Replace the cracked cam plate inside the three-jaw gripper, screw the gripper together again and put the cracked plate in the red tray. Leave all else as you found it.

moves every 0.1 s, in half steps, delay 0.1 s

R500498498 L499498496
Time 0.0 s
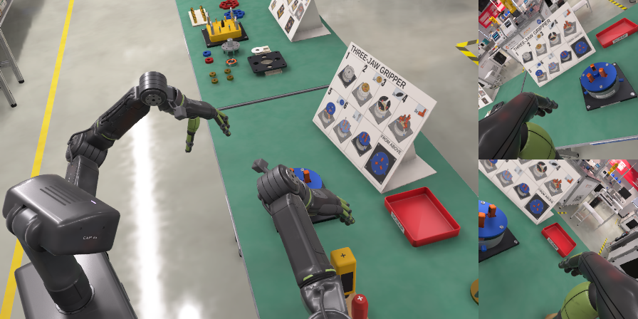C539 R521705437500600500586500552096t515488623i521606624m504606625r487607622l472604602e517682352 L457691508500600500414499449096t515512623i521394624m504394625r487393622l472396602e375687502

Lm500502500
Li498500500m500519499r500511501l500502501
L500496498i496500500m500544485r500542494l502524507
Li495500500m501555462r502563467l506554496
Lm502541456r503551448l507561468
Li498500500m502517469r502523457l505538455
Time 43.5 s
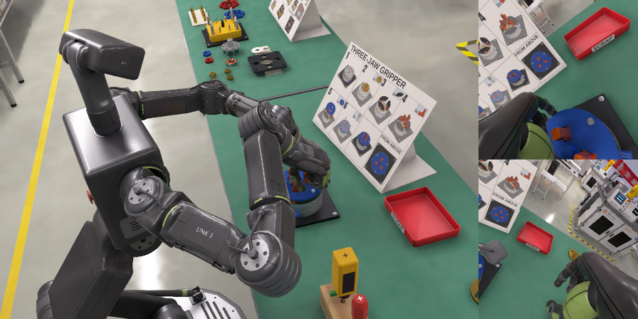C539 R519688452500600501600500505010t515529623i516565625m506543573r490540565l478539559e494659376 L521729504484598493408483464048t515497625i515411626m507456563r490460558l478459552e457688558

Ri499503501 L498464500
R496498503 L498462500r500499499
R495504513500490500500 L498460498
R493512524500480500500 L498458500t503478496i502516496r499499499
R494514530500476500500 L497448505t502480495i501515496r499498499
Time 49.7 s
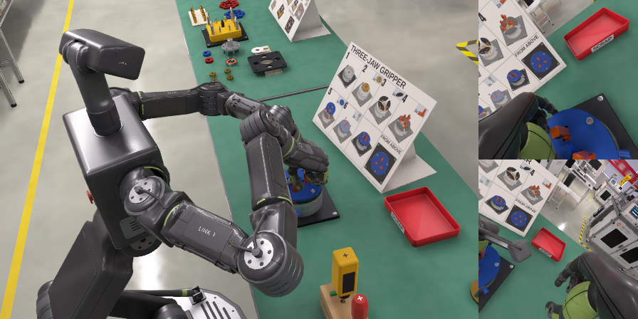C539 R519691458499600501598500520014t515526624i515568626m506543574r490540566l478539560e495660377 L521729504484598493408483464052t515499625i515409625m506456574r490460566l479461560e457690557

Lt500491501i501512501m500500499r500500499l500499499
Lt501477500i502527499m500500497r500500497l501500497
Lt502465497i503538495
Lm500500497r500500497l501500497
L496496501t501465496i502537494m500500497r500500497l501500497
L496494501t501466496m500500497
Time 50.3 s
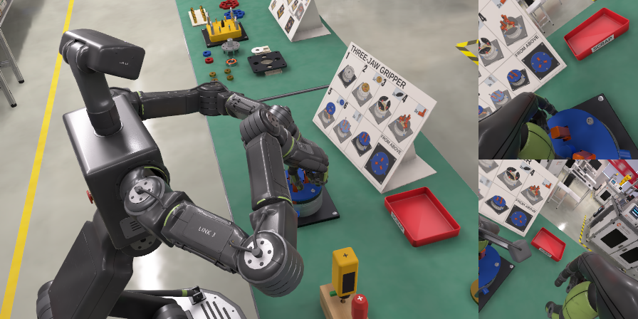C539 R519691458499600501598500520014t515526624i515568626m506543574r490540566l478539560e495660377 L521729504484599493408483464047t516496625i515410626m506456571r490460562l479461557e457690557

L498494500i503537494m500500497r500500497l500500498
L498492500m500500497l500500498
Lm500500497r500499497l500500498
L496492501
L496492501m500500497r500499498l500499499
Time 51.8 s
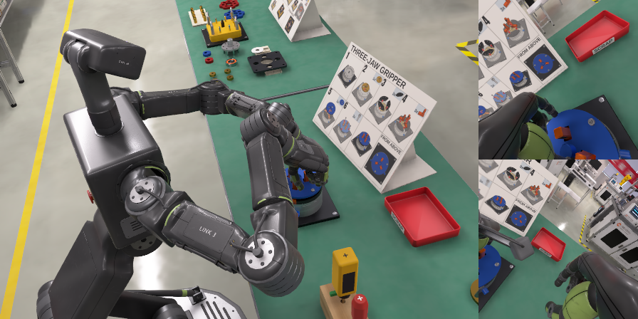C539 R519691458499600501598500520014t515526624i515568626m506543574r490540566l478539560e495660377 L521726503484599494408483464047t516495625i515411625m506455563r489457556l478458551e457688557

L498494502
L498492502
hold
L496492501
L496492501
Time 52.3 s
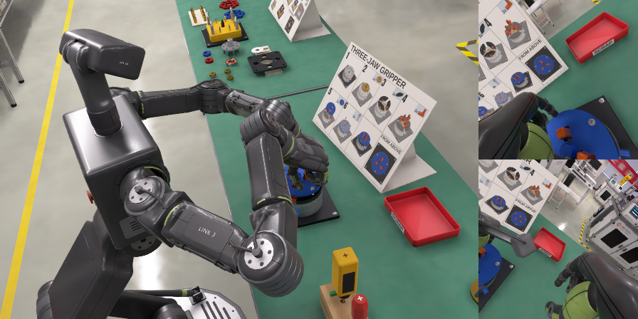C539 R519691458499600501598500520014t515526624i515568626m506543574r490540566l478539560e495660377 L521725503484599493408483464047t516495625i515411625m506455563r489457556l478458551e457688557

L498492500
L498494500
hold
hold
hold
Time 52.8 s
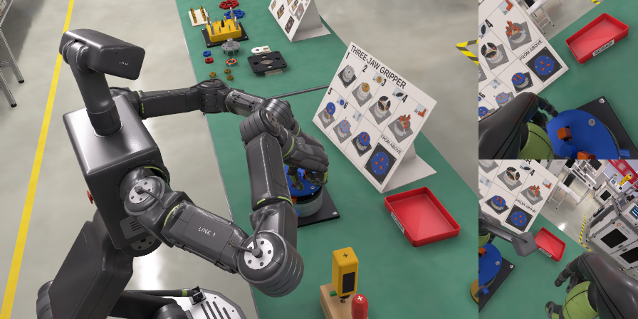C539 R519691458499600501598500520014t515526624i515568626m506543574r490540566l478539560e495660377 L521724503484599493408483464047t515495625i515411625m506455563r489457556l478458551e457688557

L495486503503496493500
L495476503508492488500
L495472503507492493500
L496472501e505480497
L498472500e504480499
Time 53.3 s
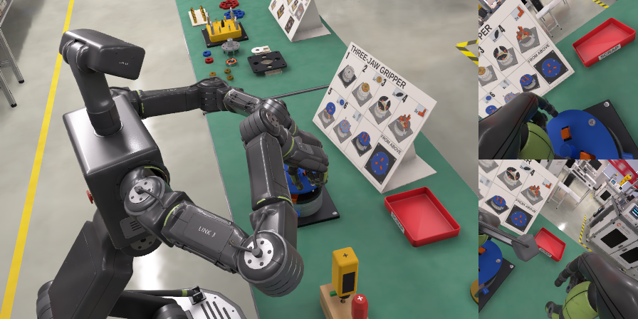C539 R519691458499600501598500520014t515526624i515568626m506543574r490540566l478539560e495660377 L520720504490599497409489459047t515495625i515411625m506455563r489457556l478458551e458685557

L498472502500502500500e504482499
L498478500500508500500
L500484498500516500500
L501490494500526500500
L500494492500534500500
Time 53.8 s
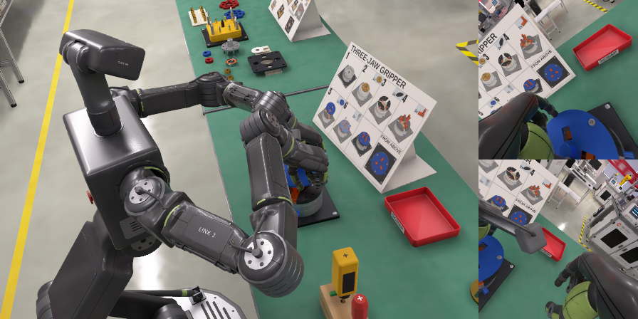C539 R519691458499600501598500520014t515526624i515568626m506543574r490540566l478539560e495660377 L521715503490599498406489467047t515495625i515411625m506455563r489457556l478458551e458682558

L500496492498536500500
L498498492498536500500
L498500492500536498500
L498502492500532498500
L497504495500524500500
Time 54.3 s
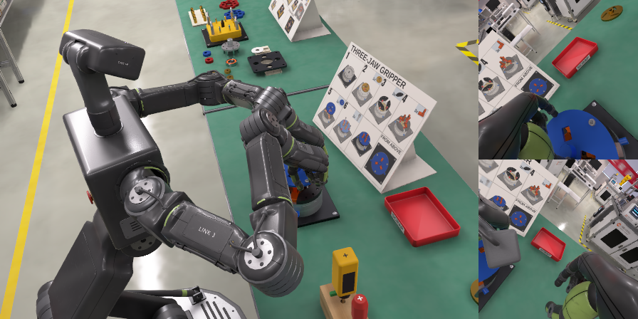C539 R519691458499600501598500520014t515526624i515568626m506543574r490540566l478539560e495660377 L521715501490599501401490500047t515495625i515411625m506455563r489457556l478458551e456683561

L497504496498516500500
L498504498498508500500
L496502501
hold
L498496500500500500500
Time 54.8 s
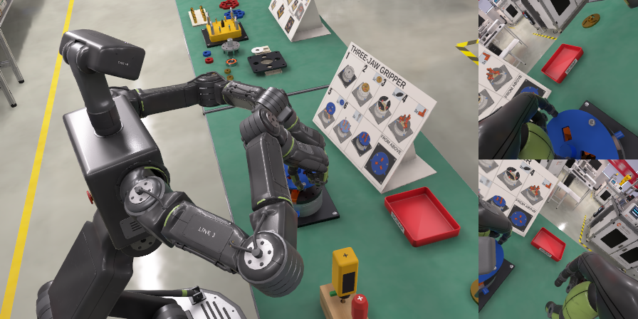C539 R519691458499600501598500520014t515526624i515568626m506543574r490540566l478539560e495660377 L521717500490599502401489510047t515495625i515411625m506455563r489457556l478458551e456685562

hold
hold
L496498501t500475498i503528497
Lt500492500i501510500
Lt500501500i499499500
Lt501503500i499497500
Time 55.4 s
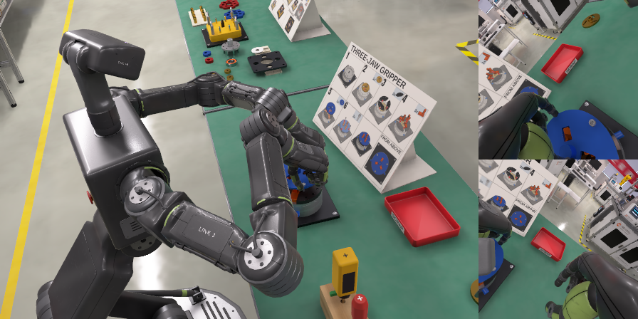C539 R519691458499600501598500520014t515526624i515568626m506543574r490540566l478539560e495660377 L521717500490599502401489510049t515496625i516411625m506455563r489457556l478458551e456685562

Lt500504500i499495500
L498500502t500507500i500493500m500501505r500500503l501501504
Lt500505500m500502507r500501504l500501503
Lm500502508r501502507l501502505
Lm500500506r500500504l500501503
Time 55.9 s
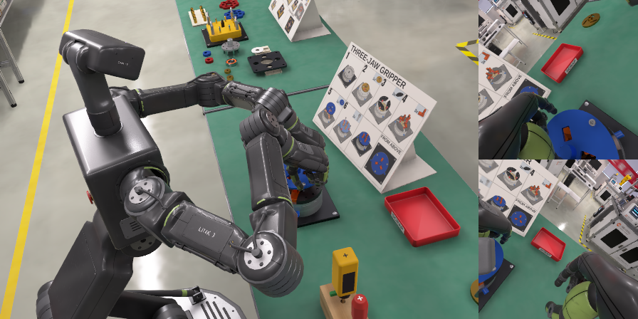C539 R519691458499600501598500520014t515526624i515568626m506543574r490540566l478539560e495660377 L521718500489599502401489510060t515504625i515402625m506457569r490458559l478460554e456685562

Lm500499504r500499504l500500503
Lr500500502l500500503
Lr500500502l501500502
Lm500500501
L498498498500502502500r500501501l501500501
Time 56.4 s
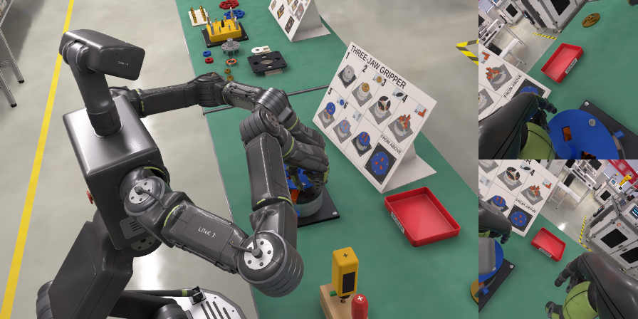C539 R519691458499600501598500520014t515526624i515568626m506543574r490540566l478539560e495660377 L521718500489599502401489510060t515504625i515402625m506456574r490459564l478460558e456685562

L498500498501504506500r500501501
L498500498500506508500
L498500500500506508500
Lr500500501
L498498500500500502500
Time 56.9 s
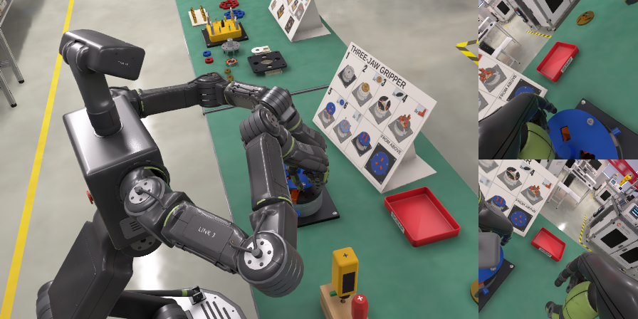C539 R519691458499600501598500520014t515526624i515568626m506543574r490540566l478539560e495660377 L521718500484599503402484514060t515504625i515402625m506456574r490459565l479461559e457684560

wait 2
Lt500496500i500505500
hold
Li500504500
Lt499497500i500504500
Lt499496500i500505500
hold
Lt500498500
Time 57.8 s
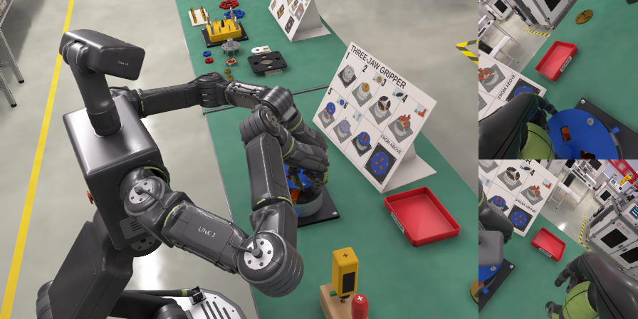C539 R519691458499600501598500520014t515526624i515568626m506543574r490540566l478539560e495660377 L521718500483599503402483514051t515499625i515409625m506456574r490459566l479461559e457684560

Lt501490501i501511501m500500498r500500498l500500498
Lt501482500i501519500m500500497r500500497
Lt501480500i502520500m500500497l501500497
L496496501t500479499i501521499m500500497r500500497
L496488501m500500497r500500497l501500498
L498482500i501522499m500500497l500500498
L498484500m500500497r500500497l500500498
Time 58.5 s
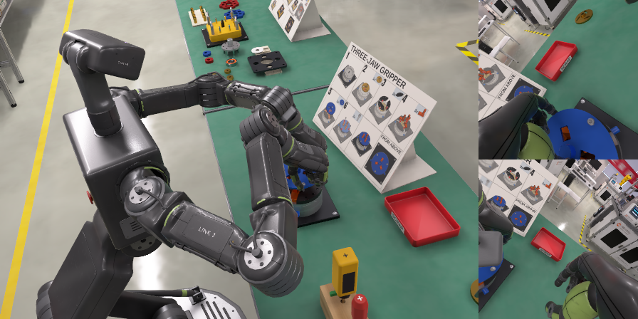C539 R519691458499600501598500520014t515526624i515568626m506543574r490540566l478539560e495660377 L521717500483599503402483514048t515496625i515410626m506456569r490460562l479460556e457683560

hold
L498494500t501481500m500500497r500499497l500499498
L498494500
Lm500500497r500499498l500499498
hold
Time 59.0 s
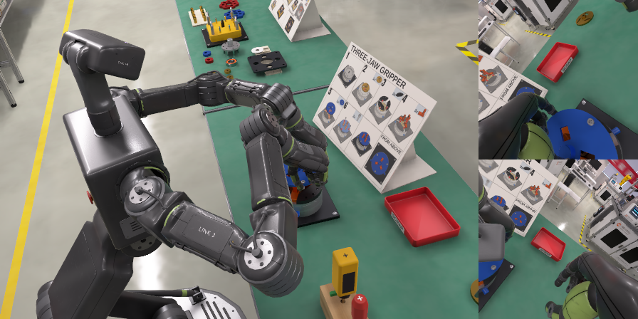C539 R519691458499600501598500520014t515526624i515568626m506543574r490540566l478539560e495660377 L521716500483599503402483514048t515496625i515410626m506456565r490459558l479459553e457683560

L496492501m500499498r500499498l500499499
L496472501e502482500
L497452507e502472502
L491452535e492474522
R495500503500498500500 L481466567e479484545
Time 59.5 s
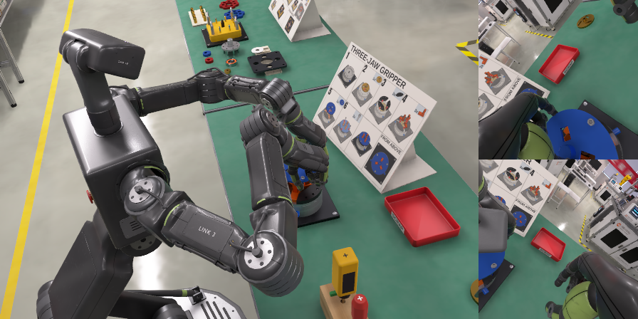C539 R519691458499600501598500520014t515526624i515568626m506543574r490540566l478539560e495660377 L521711500484599503402483514049t515496625i515410626m506455563r490458556l478458551e457680560

R492506522500484500500 L476482591
R490516539500470500500 L474496601
R489522545500464498500 L475506605
R489522545500464498500 L474506603
R489522543500464500500 L474506601
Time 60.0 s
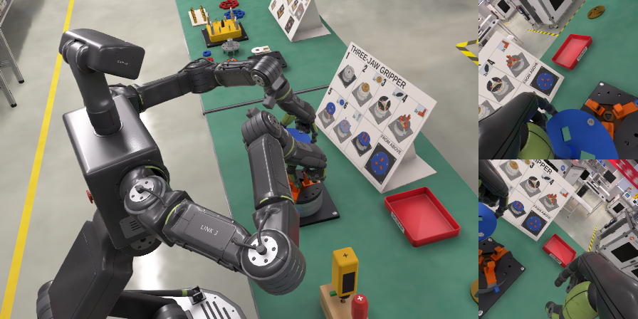C539 R517695466500600501591500541014t515526624i515568626m506543574r490540566l478539560e497661380 L515708527484599503402483514049t515496625i515410626m506455563r490458556l478458551e444681580

R490520543500464500500 L474504603
R491520545500464500500 L472504604
R489522547502464500500 L472506604e442502545
R489522545502464500500 L474504603e443498540
R490520543500464500500 L472504604
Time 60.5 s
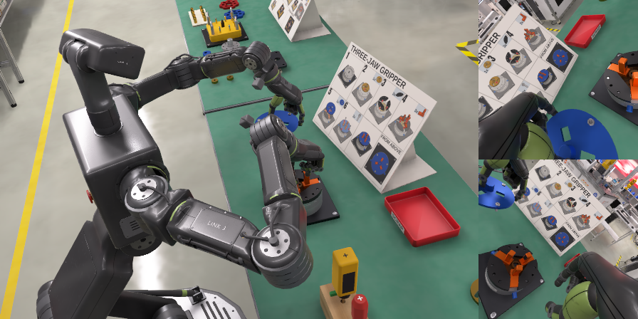C539 R515701478499600500572500569014t515526624i515568626m506543574r490540566l478539560e501664385 L509710554483599503402483514049t515496625i515410626m506455563r490458556l478458551e428683593

R490520543500464500500 L472504604
R491522545502464500500 L474504603
R489522545502464500500e516502529 L474504603t502480499r499499500
R490524543502464500500e516506527 L475504595
R492530538502468498500 L484502559
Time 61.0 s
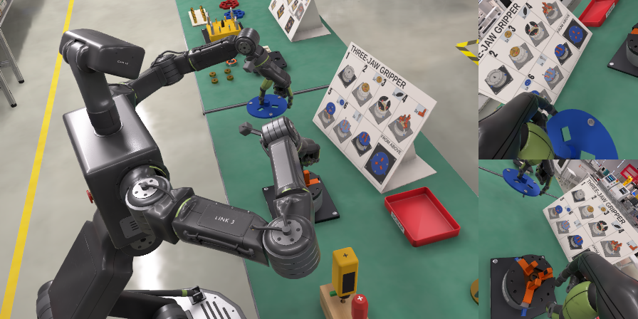C539 R513708490499600500545500589014t515526624i515568626m506543574r490540566l478539560e506666392 L503713583483599502402483514048t515496625i515410626m506455563r490458556l478458551e415683599

R492540530500474500500 L494498520
R495548515500486500500
R498552502
R497544496
R497530496
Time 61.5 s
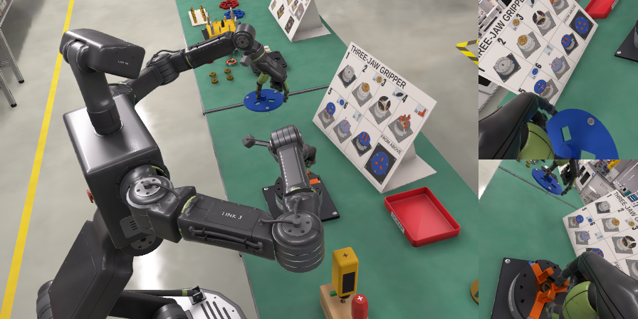C539 R512720495499600500530500595014t515526624i515568626m506543574r490540566l478539560e508672396 L501713588483599502402483514048t516496625i515410626m506455563r490457556l478458551e414683600

R498514498
hold
hold
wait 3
R499498496 L499496496
R499498494
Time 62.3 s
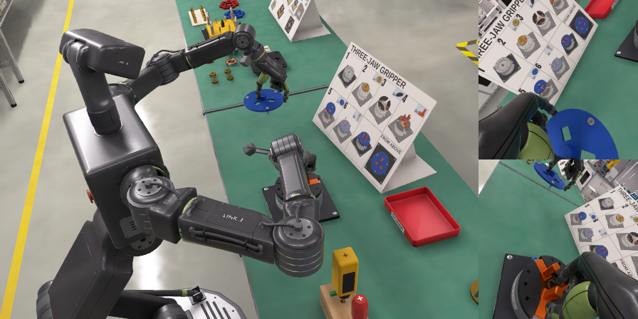C539 R512723495500600500531500595014t515526624i515568626m506543574r490540566l478539560e508673395 L501713588483599502402483514048t516496625i515410626m506455563r490457556l478458551e414683600

L497496496500502500500
hold
hold
Lt500481500
Rt500504500i500496500
Rt500505500i500494500
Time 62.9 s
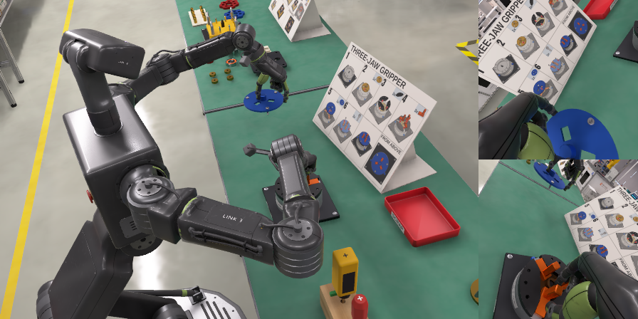C539 R512723495500600500531500595014t515526624i515568626m506543574r490540566l478539560e507673395 L501713587483599502403483515048t516496625i515410626m506455563r490457556l478458551e414683600

Rt500505500i500494500
Rt500504500i501494500
Rt500504500i501494500
Rt500504500i500499499 L500496498
Rt500504500
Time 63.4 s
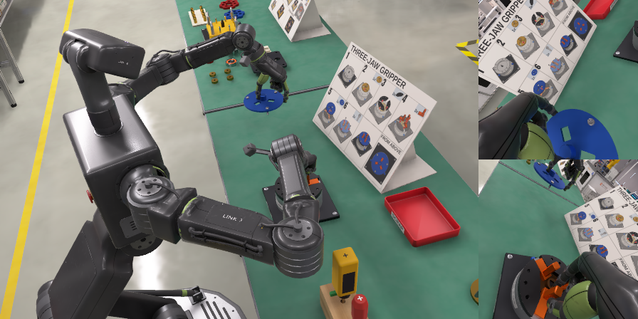C539 R512723495500600500531500595004t515533624i516560626m506543574r490540566l478539560e508673395 L501713587483599502403483515048t515496625i515410626m506455563r490457556l478458551e414683600

Rt500501500i500495499
Rt500504498i501489498m500500499r500500498l501500499
Rt501508497i503485496m500500497r500500497l501500497
Rt501511496
R498490498i502488496m500500497r500500497l501500497
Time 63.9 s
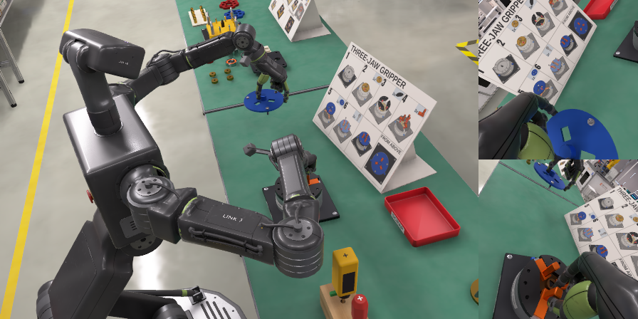C539 R512723495500600500531500595002t515534624i516558626m506543572r490540564l479539558e507672395 L501713587483599502403483515048t515496625i515410626m506455563r490457556l478458551e414683600

R498480498m500500497r500500497l501500497
R500462498m500500497 L498496498
R501450496m500500497r500500497l500500498
R513456485504508497500
R530474467507520496500m500500497r499500497l500500498
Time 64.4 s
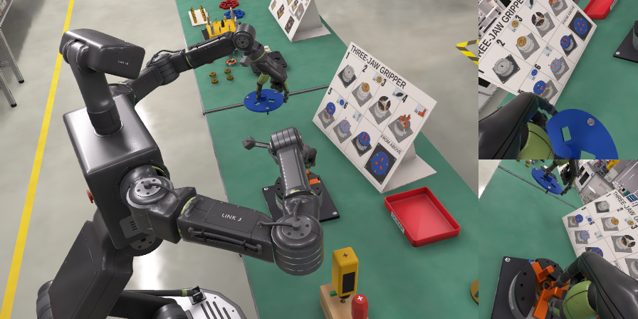C539 R512715494500600500531500595002t515534624i516558626m506544568r491540560l479539554e507669394 L501713587483599502403483515048t515496625i515410626m506455563r490457556l478458551e414683600

R541492453509528494500
R546504448511532494500m500500497r500501498l500501498
R548510447511534494500
R548510447511534492500e468504455
R547512449511532492500m500501498r499501499l500501499
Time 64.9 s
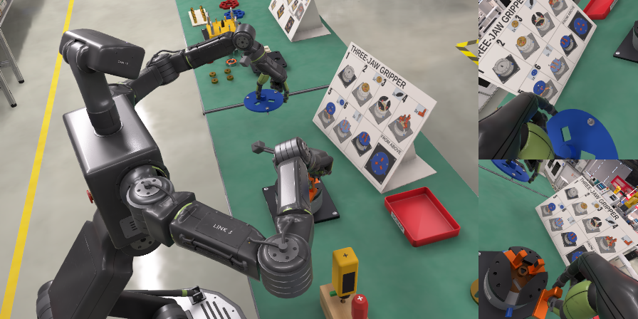C539 R525715482507599509556489582002t515534624i516558626m506544564r491541557l479540552e498671380 L501713587483599502403483515048t515496625i515410626m506455563r490457556l478458551e414683600

R543516452511532492500
R536536458509528494500
R528554468505520497500r500502499l500501500
R516574480504510497500
R507584493
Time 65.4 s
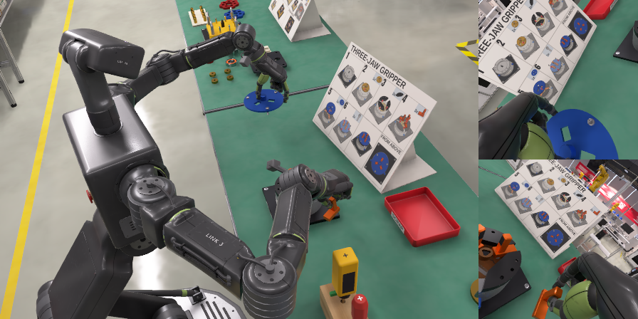C539 R535725472514598514573480566002t515534624i516558626m506545563r490542556l478542551e493675374 L501713587483599503403483515048t515496625i515410626m506455563r490457556l478458551e414683600

R500566498
R496536501
R496514499
hold
hold
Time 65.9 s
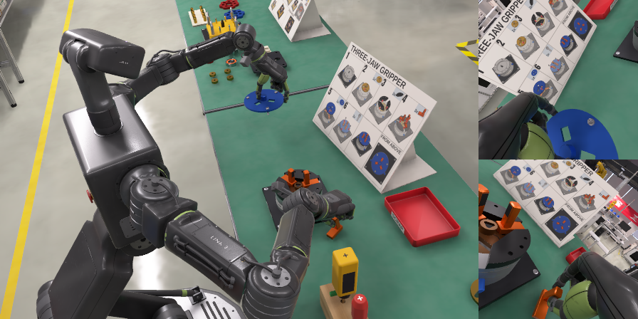C539 R536737471515598515573479565002t515534624i516558626m506545563r490543556l478542551e493679375 L501713587483599503403483515048t515496625i515410626m506455563r490457556l478458551e414683600

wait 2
Rt501509497i501490497
R498496500t501504499i501496499
R500492500t500499500i500501500
R498484500t500497500i500503500
R498456500t500496500i499504500
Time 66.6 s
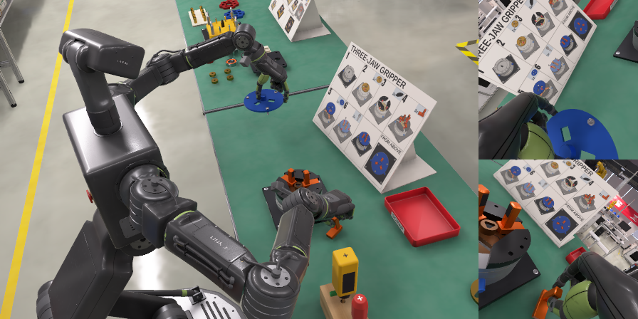C539 R536737471515598515573479565004t515533624i516559626m506545563r490543556l478542551e493678375 L502713587483599502403483515048t515496625i515410626m506455563r490457556l478458551e414683600

R493432507498502500500t500492500i499510499m500499504r500499504l501498502
R484430530497514505500i499507499l500499503
R471444557494528509500t500497500m500499508r500498507l501498506e557484568
R466454574492534512500i500501500l500499504
R463460579492536512500r500501503
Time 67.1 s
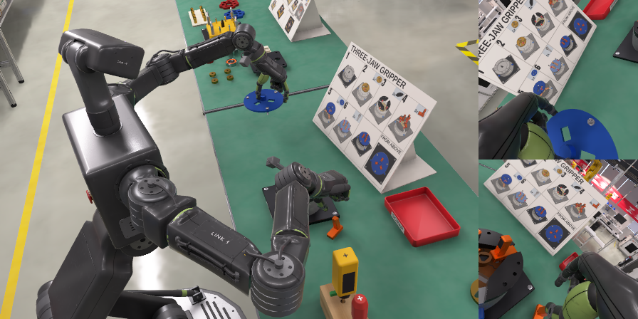C539 R532722479512599510582485555015t515525624i515568625m507543569r490541562l478540556e503674387 L501713587483599503403483515048t515496625i515410626m506455563r490457556l478458551e414683599

R461462578493536514500m500500502r500500502l500500502
R462462575492534512500m500500502r500500502l501499502
R464468573492534512500m500500502l501500502
R468484564494530511500m500500502r500499501
R479516539497518507500r500499501l500500501
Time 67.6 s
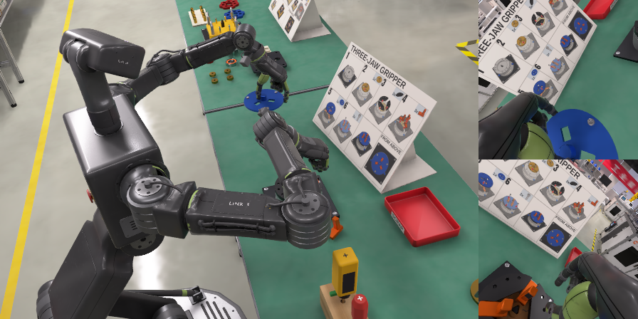C539 R522714500501600502596499527015t515526624i515569625m507543573r490541565l479539559e514670419 L501713587483599502403483515048t515496625i515410626m506455563r490457556l478458551e414683600

R492546512
R499548496500502500500
R501534494
R500516498
R498506498
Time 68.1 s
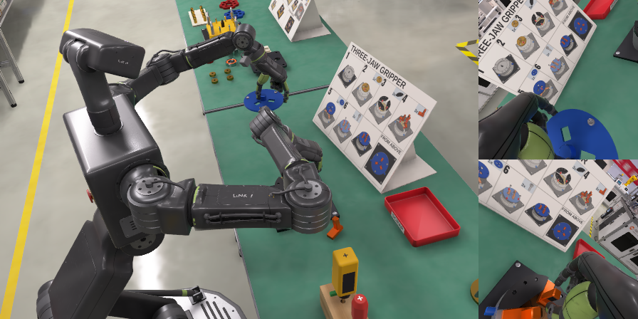C539 R521723503499600501598501521015t515526624i515568625m507543574r490540566l479539560e515675422 L501713587483599502403483515048t515496625i515410626m506455563r490457556l478458551e414683600

hold
hold
hold
Rt500504500i500496500
hold
Rt500504500i500496500
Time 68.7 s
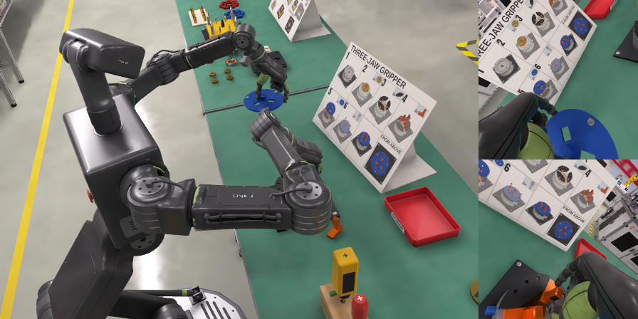C539 R520723503499600501598501521011t515528624i515566625m507543574r490540566l479539560e515675422 L501713587483599502403483515048t515496625i515410626m506455563r490457556l478458551e414683600

Rt500503500i500496500
Rt500503500i500496500
Rt500503500i500496500
Rt500503500i501495500
Rt500503500i501496500
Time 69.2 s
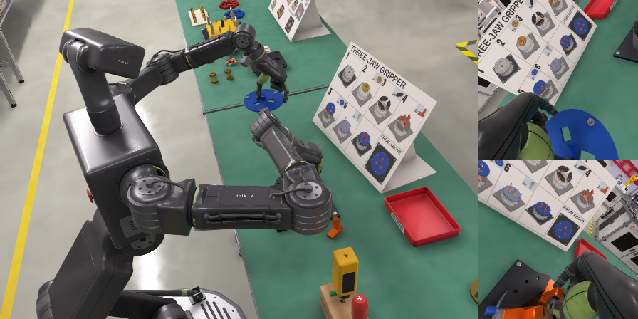C539 R520723503499600501598501521004t515533624i516560625m507543574r490540566l479539560e515675422 L501713587483599502403483515048t515496625i515410626m506455563r490457556l478458551e414683600

Rt500499500i500497500
Rt500503499i500496499
Rt501508498i501492497m500500498r500501498l500501498
Rt501512496i502490496m500500497r500500497l501500497
R500496498m500500497r500500497l501501497
